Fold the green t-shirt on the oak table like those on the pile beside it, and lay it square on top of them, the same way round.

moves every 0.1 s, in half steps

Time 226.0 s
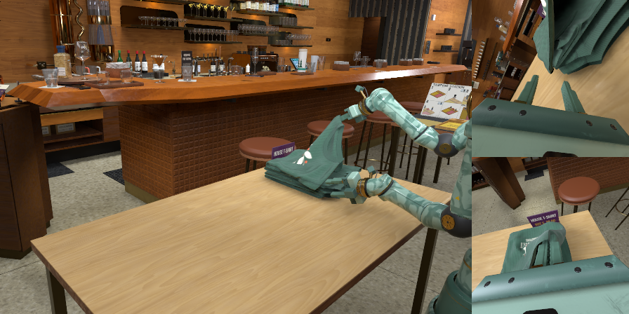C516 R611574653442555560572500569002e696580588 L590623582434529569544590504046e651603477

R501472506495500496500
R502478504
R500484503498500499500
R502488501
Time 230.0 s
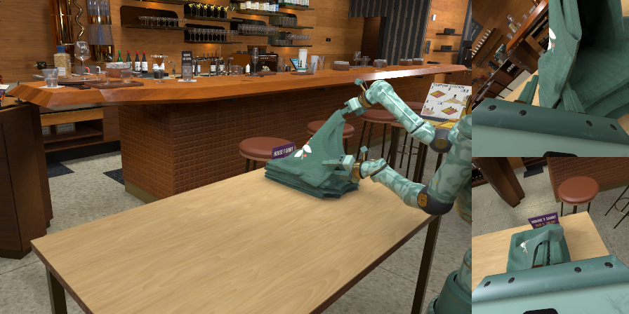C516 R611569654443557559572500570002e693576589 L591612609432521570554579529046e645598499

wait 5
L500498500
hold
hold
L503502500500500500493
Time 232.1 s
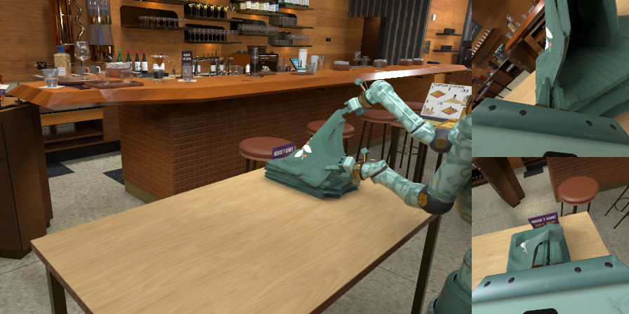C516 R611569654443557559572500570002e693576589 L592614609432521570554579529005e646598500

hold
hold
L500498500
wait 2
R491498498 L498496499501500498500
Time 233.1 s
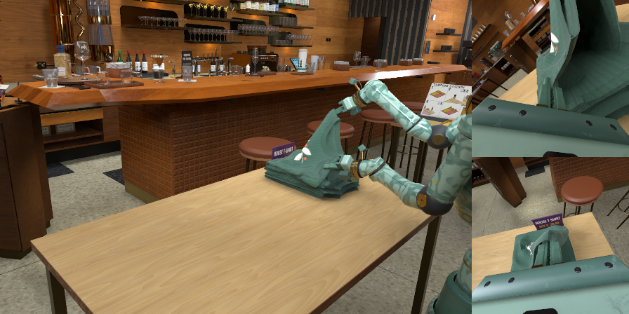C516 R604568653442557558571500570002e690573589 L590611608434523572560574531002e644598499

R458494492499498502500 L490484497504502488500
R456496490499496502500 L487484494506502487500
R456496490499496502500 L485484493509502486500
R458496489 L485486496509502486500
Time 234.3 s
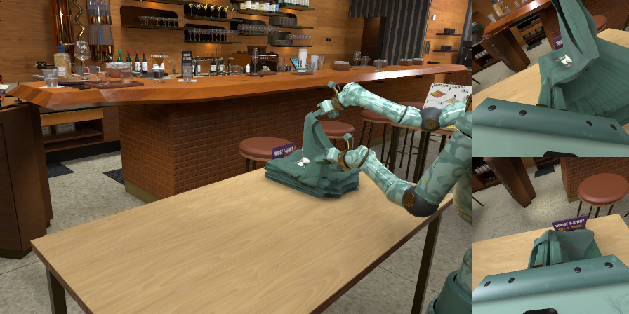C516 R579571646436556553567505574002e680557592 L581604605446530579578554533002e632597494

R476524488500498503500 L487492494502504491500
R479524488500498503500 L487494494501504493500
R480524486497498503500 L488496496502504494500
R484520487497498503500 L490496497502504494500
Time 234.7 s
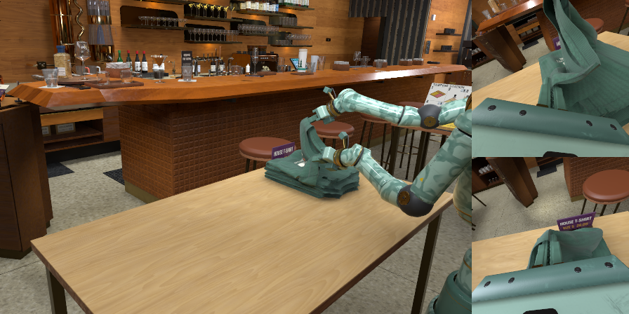C516 R574577643435555552566507575002e678555590 L578603605450532580581549531002e627595492

R488518490500498503500 L491496495
R492514494 L493496497500502497500
L498498499
hold
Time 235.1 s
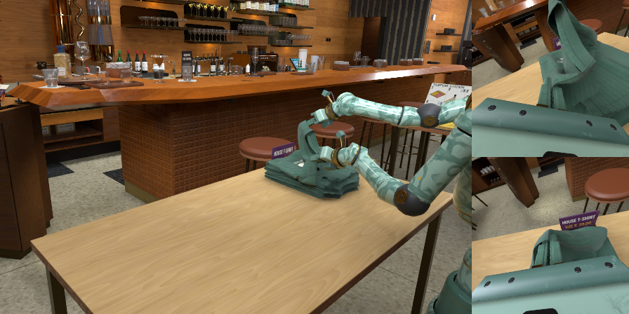C516 R572579642434554552565507575002e677554590 L577602604451533581583548530002e624595491

hold
R501498498
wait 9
R508506494499500502500
R516512487496500505500 L500498497501500498500
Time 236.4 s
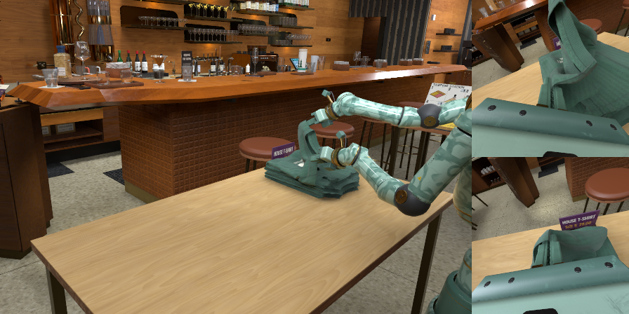C516 R572579642434554552565507575002e677555589 L577602604451533581583548530002e624595491

R523518485496500505500 L498498496
R523518485498500506500 L498500496501500498500
R523518485498502506500 L497500497501500498500
R523518485495502506500 L497500497501500496500
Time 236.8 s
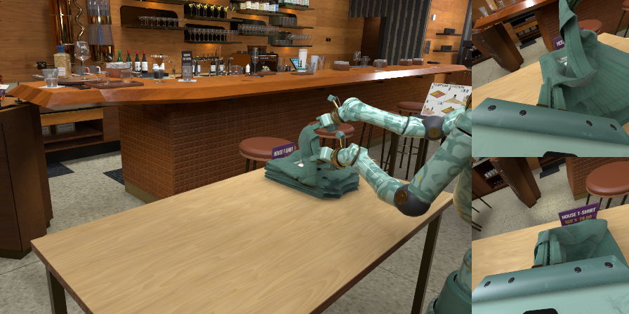C516 R578583638432553551565512575002e682565588 L576602603452533581583546531002e624595490

R525520485495502506500 L500498497
R527522486497500507500
R529520487497500507500 L501498498501502498500
R529520487497502507500
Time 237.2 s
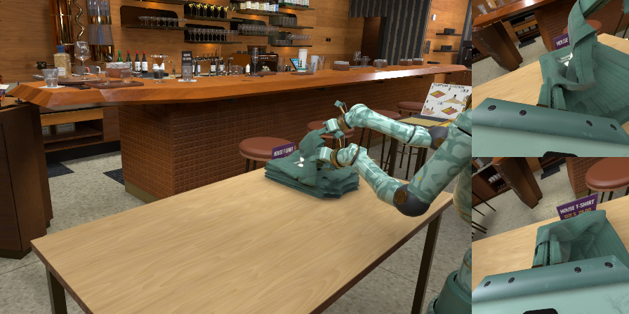C516 R583588636430551550565518574002e688574585 L576602603453533582584545530002e623594490

R530522486497502507500 L498498499501500496500
R531524487495502506500
R530522488495502506500 L501500498501500498500
R530522488495502509500 L503500500503500497500
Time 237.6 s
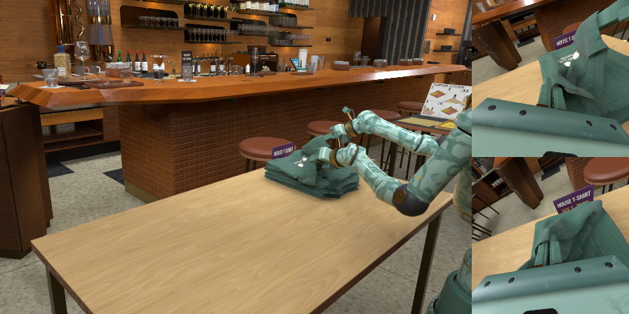C516 R590593633428549549565523572002e695582582 L576602603453534582585543531002e623594490

R532522490494504511500
R533524491490506512500 L501498498501498496500
R535522492485510516500 L503498500502496494500
R538522495482514519500e535528477 L504500501502496494500
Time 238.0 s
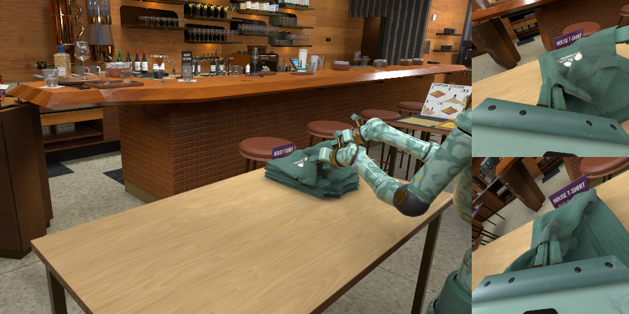C516 R597598631426546549566534567002e702589577 L576602603453534582586539532002e623595490

R538522497481516520500 L506498502504494495500
R538522500481516520500 L506498502504492495500
R540522502481516520500 L507498503504492495500
R540522502481516520500 L509498502504494495500
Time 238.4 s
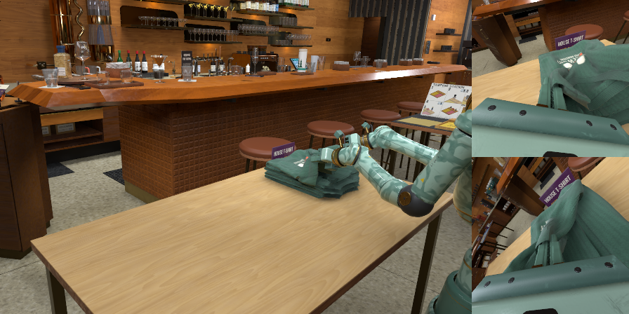C516 R605602631426542552567553553002e709594571 L577602604451534580586536538002e628596492

R539522503481516520500 L510500503502494494500
R537520505481516520500e529516480 L510500503502494494500
R536520506479516519500e532514490 L509500505504494495500
R536520509480516518500e527512489 L507498503504494495500
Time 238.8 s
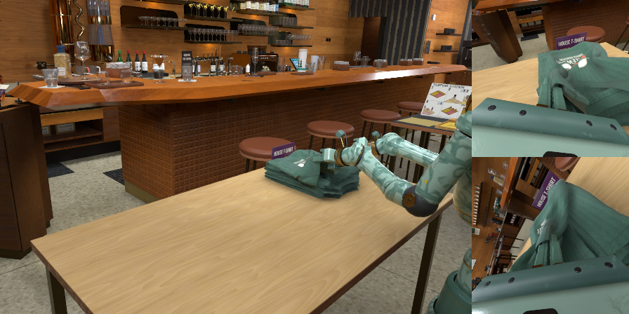C516 R613607632426539555563569536002e715598567 L579603604449534579585531542002e632597494

R532516508482516519500e526510490 L507498503504494495500
R529516508481514520500e526510493 L506498502504492495500
R526514509481514520500e522508489 L505500504504492495500
R528514510481514520500 L505500504504494495500
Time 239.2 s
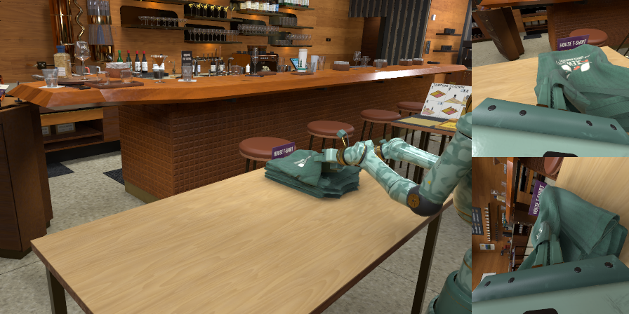C516 R620611634427536557555581519002e721600565 L580602605446534577584527547002e636597497

R526512509482512522500e519504487 L505498504505494494500
R524512509484512520500e519504495 L504498501504494495500
R524512509482512519500 L504498501504494495500
R522512510483512517500 L503500503504494495500
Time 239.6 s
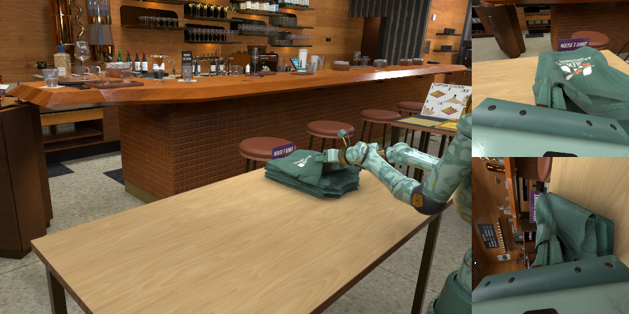C516 R625614636427533560543590503002e724600563 L581602606444534576583523551002e640597499

R521508509485512519500e511504493 L503500503504494495500
R521510509486510517500e514504499 L503500503503494497500
R520508511485510516500e510502498 L502498501501494496500
R517506511485510516500 L502498501502494494500
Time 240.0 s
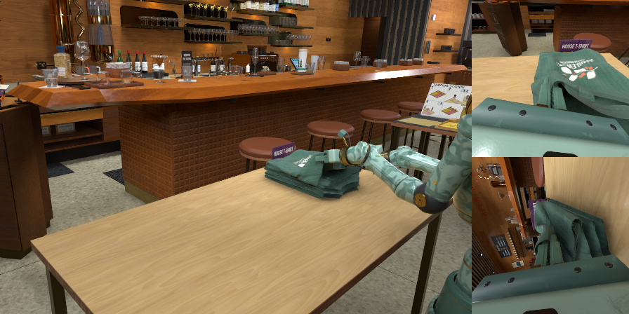C516 R629616638428531562531594489002e727601561 L582602607442534574581519555002e643597501

R514506509487510516500 L502498501
R514506509490508512500 L503500500503496497500
R509504505494504508500e506502502
R503500503497502503500e505502507
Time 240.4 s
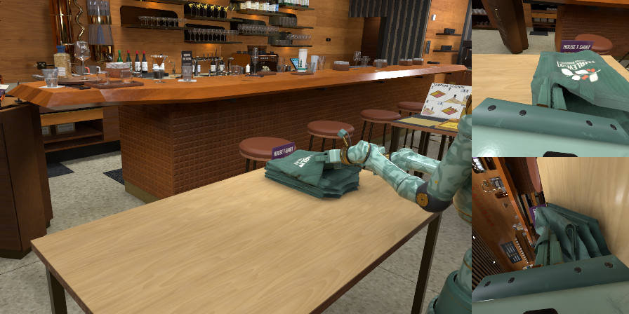C516 R632617640429529564522596481002e727601560 L582602607441534573580516558002e645597502

Re500500503
hold
hold
hold
hold
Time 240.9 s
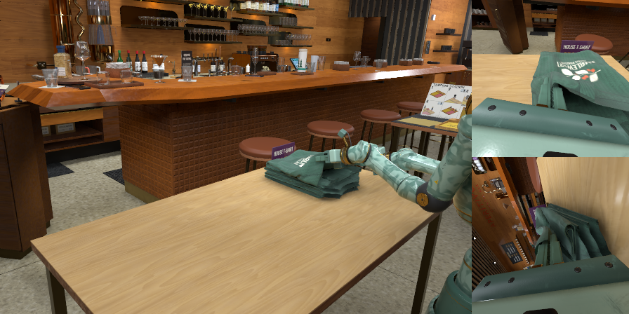C516 R632617640429529564522596481002e727601560 L582602607441534573580516558002e645597502

hold
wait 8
L500488510500502497500
L502476520499502494500
L503468525499502494500
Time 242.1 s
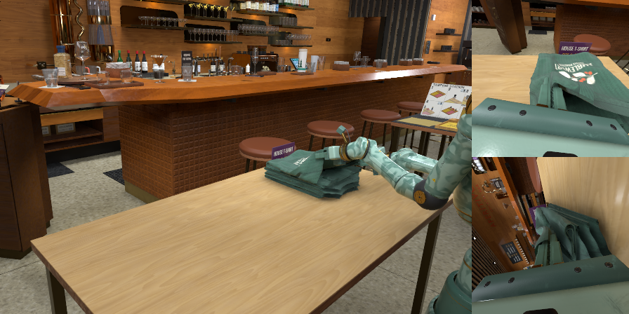C516 R632617640429529564522596481002e727601560 L582599609442536573581515557002e644596504

L501468527499502494500
L500466528499502492500
L502466530499504492500
L503466534499504492500
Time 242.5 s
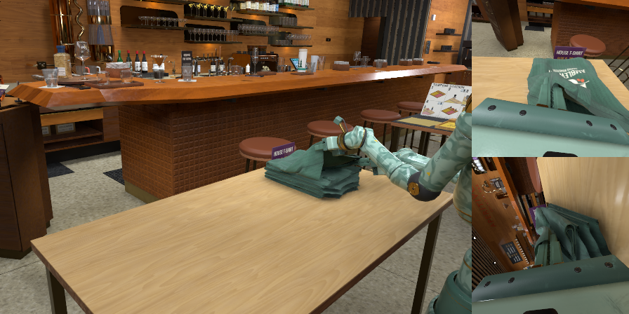C516 R632617640429529564522596481002e727601560 L582592616446539574583511555002e642592511

L504464537499504492500e475474534
L503464538498504490500e464470532
L501466537496504492500e468468533
L503464541498506493500e471466536
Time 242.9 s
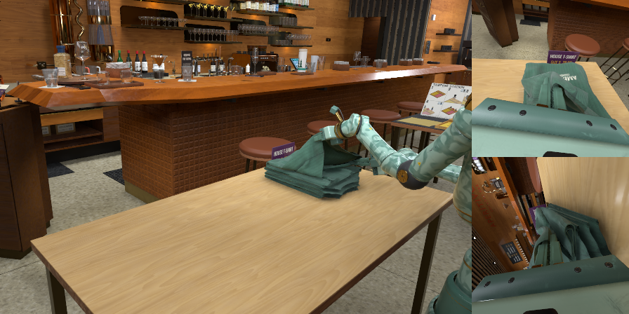C516 R632617640429529564522596481002e727601560 L582585624451544575585506552002e636586519

L505462545498508493500e462462534
L505462545498510493500e464456535
L503462544498510493500e474454535
L506464546498510493500e480452538
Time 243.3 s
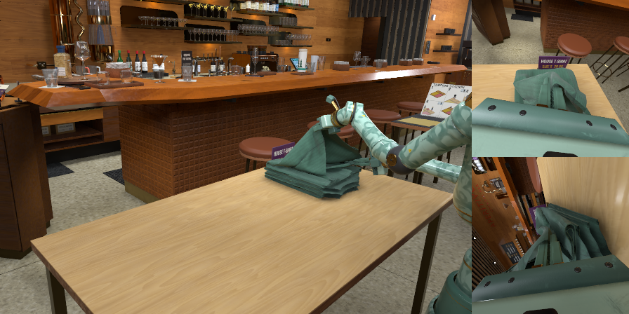C516 R632617640429529564522596481002e727601560 L583577634458548577588503547002e629577526

L506470546497510495500e475450534
L507478545497510495500e472448529
L506486541498508493500e479450526
L507496539499510494500
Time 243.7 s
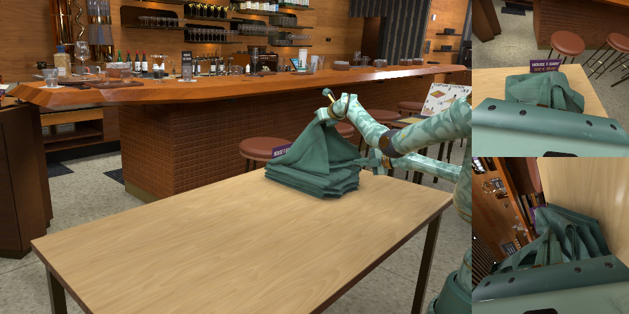C516 R632617640429529564522596481002e727601560 L584574643465551578591500541002e624566533

L510506539501512496500
L511514537501510498500
L509522536501510498500
L510526532501510498500
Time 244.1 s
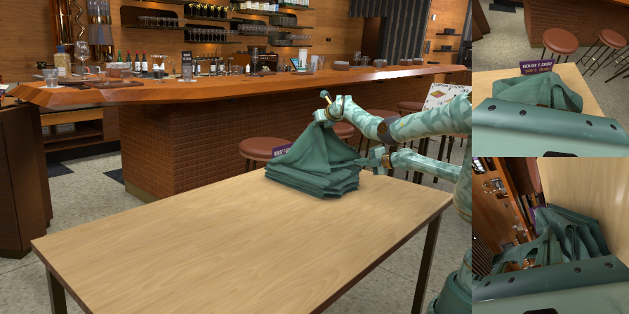C516 R632617640429529564522596481002e727601560 L586578652472551581594498534002e624557538

L509526528503508497500
L506516515
L502504504500502500500
L501500498
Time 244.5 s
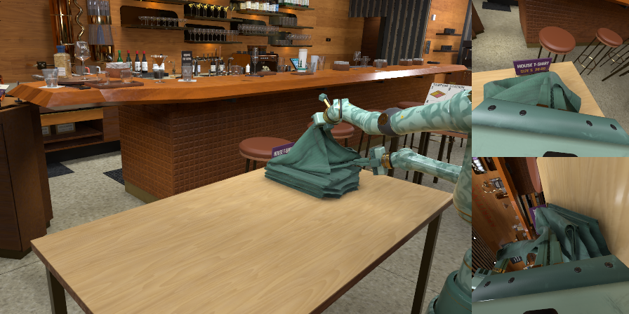C516 R632617640429529564522596481002e727601560 L586580655474551582595497531002e624551541

hold
hold
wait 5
Le487494497
L498498499
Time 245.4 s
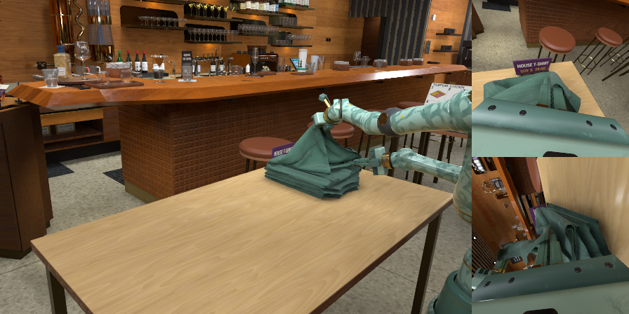C516 R632617640429529564522596481002e727601560 L587581655474551582595498531002e623550541

Le481490495
Le481488495
Le481488495
L501496498
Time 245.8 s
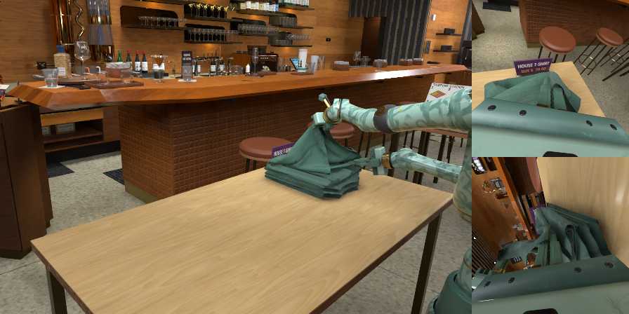C516 R632617640429529564522596481002e727601560 L586581655475551582595497531002e620548540

L501500496e484494495
L505506491501498496500e479508485
L510512485502496494500e478526477
L514516480502496494500
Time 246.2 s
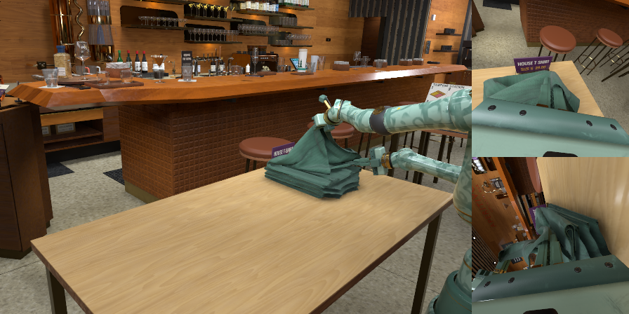C516 R632617640429529564522596480002e727602561 L588582653475551582595495532002e616550537

L512514479502496494500
L513516477502494494500
L513518477502494494500
L512518476502494494500
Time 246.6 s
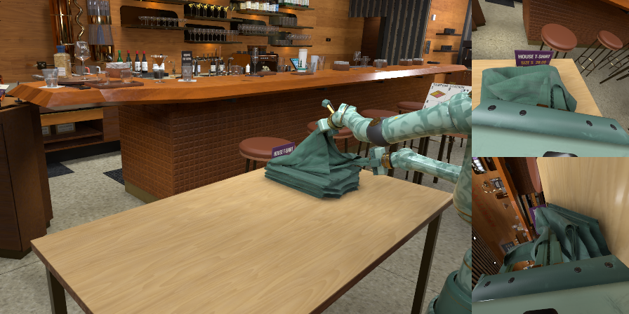C516 R632617640429529564522596481002e727601561 L590586648473551582593491536002e613558532

L512518476503494493500
L510518475503494493500
L513520474503494493500
L511520473503494493500
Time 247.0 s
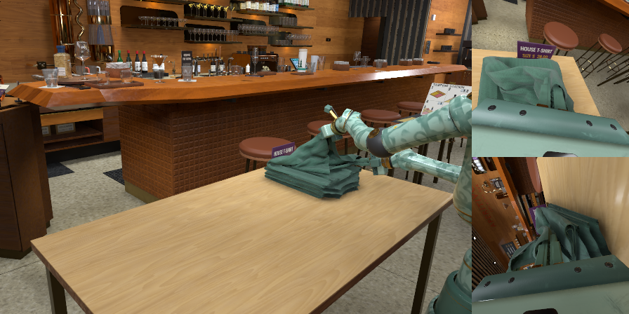C516 R632617640429529564522596481002e727601561 L593590643473551582591485540002e612565526

L510520472503494493500
L510520472503492493500
L507522472505492491500
L507522472507490488500
